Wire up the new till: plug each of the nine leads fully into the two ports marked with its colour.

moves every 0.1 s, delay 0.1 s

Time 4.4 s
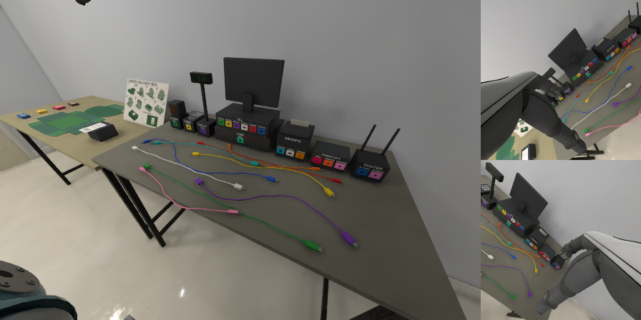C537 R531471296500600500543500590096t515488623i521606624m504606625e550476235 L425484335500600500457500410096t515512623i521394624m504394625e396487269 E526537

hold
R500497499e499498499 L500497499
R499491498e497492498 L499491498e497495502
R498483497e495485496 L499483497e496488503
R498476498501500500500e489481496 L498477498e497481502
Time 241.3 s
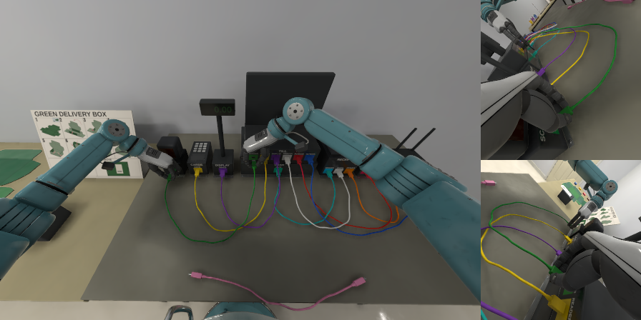C545 R513601345500600504400500500011t515534624i520559625m504560625e586564296 L434619345500600504400500501011t514467623i520441625m503440625e395574278 E500546

R500501503
hold
hold
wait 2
Lt503482494
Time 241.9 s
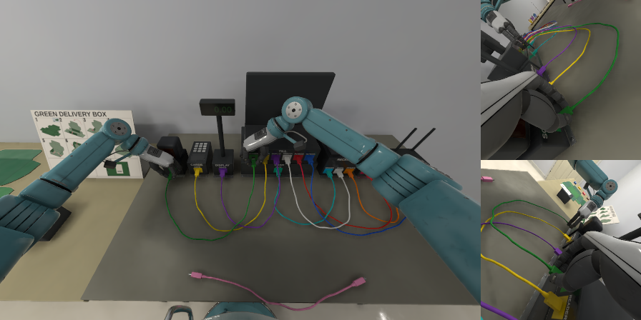C545 R513601346499600504400499500011t515534624i520559625m504560625e585564297 L434620346500600504400500501011t514467623i520441625m503440625e396574279 E500546

hold
R500500499
L500499499
hold
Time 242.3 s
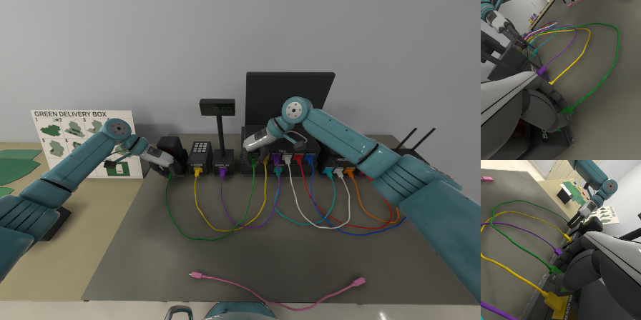C545 R513601346499600504400499500011t515534624i520559625m504560625e585564296 L434620346500600504400500501011t515467624i520441625m503440625e396574279 E500546

L500500500
hold
R501500501 L500500502499500499500
R501500503499500501500 L501500504498499499500
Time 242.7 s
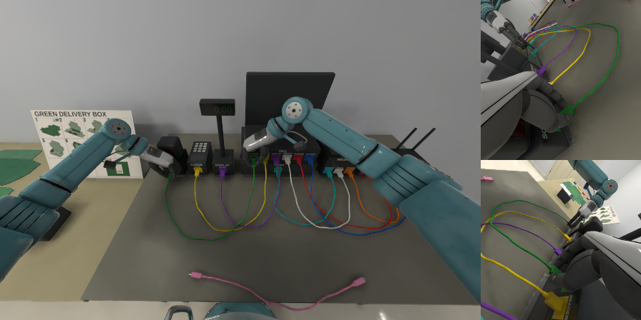C545 R513601346499600504400499500011t515534624i520559625m504560625e585564296 L434620346500600504400500501011t515467624i520441625m503440625e396574279 E500546

R501500505499499502500 L501500505
R500500505 L500500505
R500500504 L499500504
R500500504 L500500504
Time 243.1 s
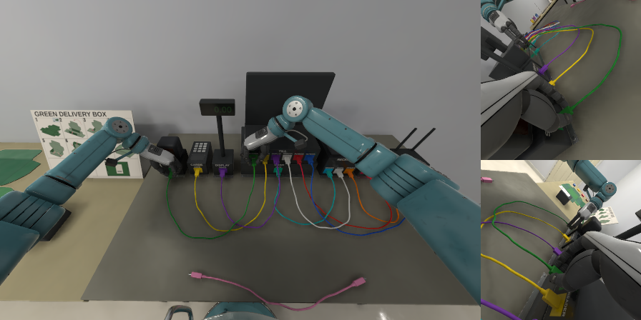C545 R513601348498600503400498499011t515534624i520559625m504560625e584564297 L434619348501600502400501500011t515467624i520441625m503440625e398573281 E500546

R501500503 L500500503
hold
hold
hold
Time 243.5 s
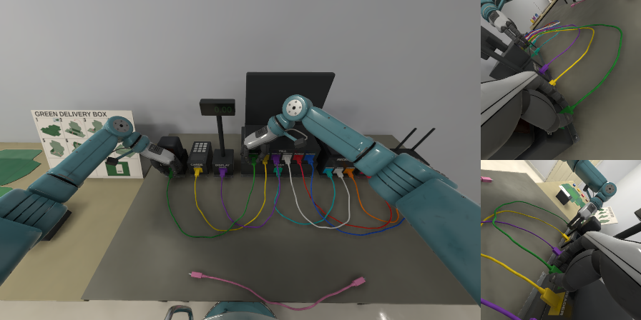C545 R513601349498600503400498499011t515534624i520559625m505560625e583564297 L434619349501600502400501500011t515467624i520441625m503441625e399573282 E500546

R501500504500498501500t502525490i500483493m500490495 L500500505500503501500t502475490i500518492m501508496
R503500507501495502500t503526490 L499500507500506501500t502473489i500519491
R503501509504494502500t502526489i499482492 L499500509502506500500i499520491m501509496
R504501510506496501500i498483493 L499501510505505500500t500472489
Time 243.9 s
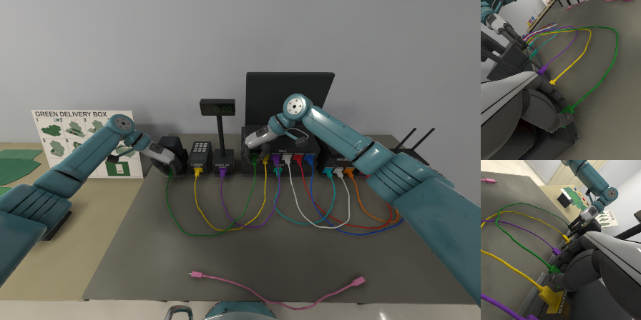C545 R513601350496600504400496494011t516534624i522559625m504559625e582564298 L433619350500600502400500505010t517467624i522442625m504441625e400572285 E500546

R504501511506499500500 L498501510506502500500
R505502512505500500500i499481492 L497501510505500500500
R505502512504501500500t501526489i499481492m500491496 L497501510504499499500i503522491
R505502513504501500500 L497501511504499500500
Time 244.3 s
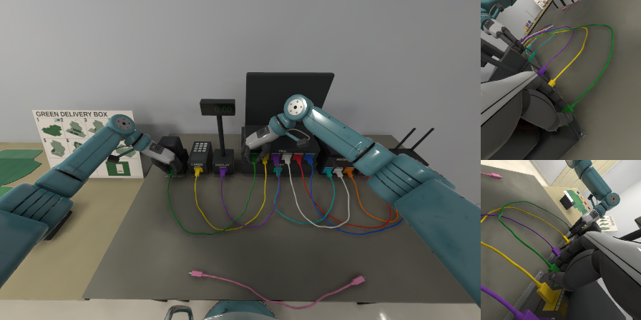C545 R514601351495599509401495490010t518535623i521560625m504560625e583565298 L433620352501600508400500509010t516465624i517441625m504441625e401572286 E500546

R505502514 L497501512503499500500t502473488i503520492
hold
R504502514 L498501512
hold
